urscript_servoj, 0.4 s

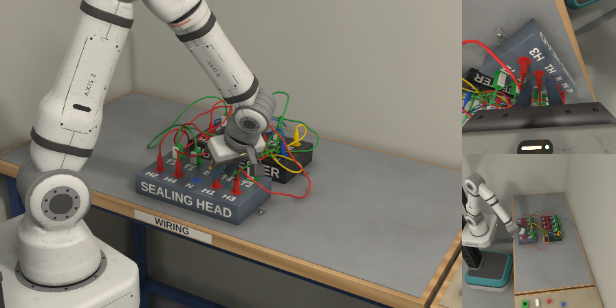R joints 22 16 130 46 49 -132, 450 -25 95, 15 53 -84, -96 27 0, 26. Torso joints 481. Base. Camera -534 -1001 805, 65 63 -43, 70 -71 2
servoj([0.3798, 0.2724, 2.2684, 0.8079, 0.8509, -2.3052])
rq_move(195)
set_torso([0.481])
set_base([0.000, 0.000, 0.0000])

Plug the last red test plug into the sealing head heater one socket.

servoj([0.4163, 0.2304, 2.2432, 0.7508, 0.9153, -2.2624])
